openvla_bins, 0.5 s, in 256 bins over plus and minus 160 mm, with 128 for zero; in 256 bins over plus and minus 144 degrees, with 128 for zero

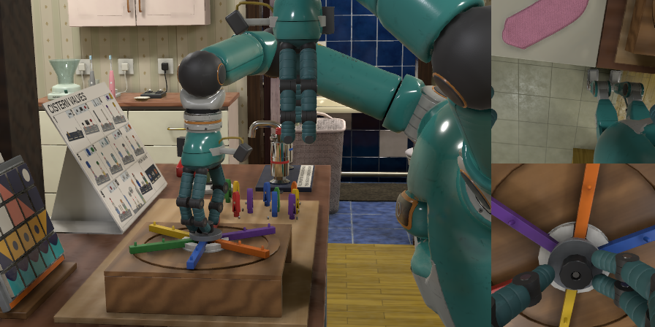R -63 90 1261, 2 98 21, -44 20 -87, 31, tips 0 -24 145, 12 23 146, -12 24 147. L 62 -52 935, 2 98 21, 5 -21 98, 126, tips 0 75 145, 12 -74 147, -12 -74 147. Base. Camera 466, -2 -98 -20

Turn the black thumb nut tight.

126 128 128 127 75 117 62 128 128 128 128 128 128 128 128 128 128 128 128 128 128 128 255 128 128 128 128 128 128 128 128 128 128 128 128
